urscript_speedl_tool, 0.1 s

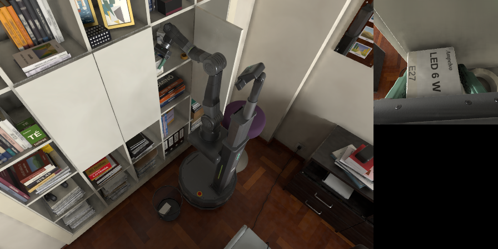R -183 927 1191, -51 68 -52, -71 0 70, 75. Camera 2237, 2 79 61, 100 -2 0

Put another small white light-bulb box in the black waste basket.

speedl(in_tool([0.000, 0.000, 0.000, 0.00, 0.00, 0.00]), a=5)
rq_move(126)
